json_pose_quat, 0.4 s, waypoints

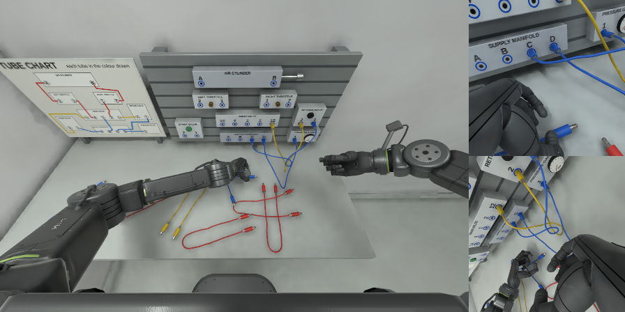R 428 -243 220, 5 100 -7, 51 -9 -86, 15, tips 14 20 90, 14 58 91, 5 36 62, -8 34 55, -18 32 50. L 503 -57 27, -1 -53 -85, -100 2 0, 11, tips 14 -23 90, 14 -56 91, 5 -37 62, -8 -34 55, -18 -33 49. Base. Head 0 52. Camera 129 -2 613, 62 0 -78, 0 -100 0
{"right": {"position": [0.428, -0.243, 0.220], "rotation": [0.652, -0.710, -0.178, -0.198], "gripper": 0.015, "thumb": [0.014, 0.020, 0.090], "index": [0.014, 0.058, 0.091], "middle": [0.005, 0.036, 0.062], "ring": [-0.008, 0.034, 0.055], "little": [-0.018, 0.032, 0.050]}, "left": {"position": [0.503, -0.057, 0.027], "rotation": [0.197, 0.675, -0.685, 0.193], "gripper": 0.011, "thumb": [0.014, -0.023, 0.090], "index": [0.014, -0.056, 0.091], "middle": [0.005, -0.037, 0.062], "ring": [-0.008, -0.034, 0.055], "little": [-0.018, -0.033, 0.049]}, "base": [0.000, 0.000, 0.000], "head": [-0.001, 0.900]}

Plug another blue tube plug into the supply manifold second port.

{"right": {"middle": [0.005, 0.037, 0.061], "ring": [-0.009, 0.034, 0.055], "little": [-0.018, 0.032, 0.049]}, "left": {"position": [0.503, -0.067, -0.001], "rotation": [0.195, 0.673, -0.687, 0.194], "gripper": 0.007, "thumb": [0.014, -0.024, 0.090], "index": [0.014, -0.054, 0.091], "middle": [0.005, -0.036, 0.061], "ring": [-0.008, -0.033, 0.056]}, "base": [0.000, 0.000, -0.001], "head": [-0.002, 0.897]}
